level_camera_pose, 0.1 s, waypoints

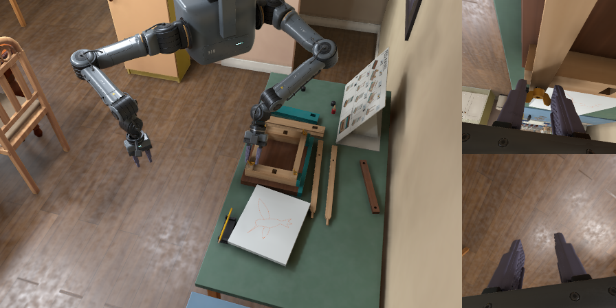R -391 1292 1095, 5 100 -3, -90 3 -44, 42. L 59 1359 1144, -18 77 -61, 96 0 -29, 34. Base. Camera 1464, -2 75 66, 100 2 0
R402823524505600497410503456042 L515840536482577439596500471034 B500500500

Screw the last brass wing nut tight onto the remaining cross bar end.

L515840536482577438596500472046
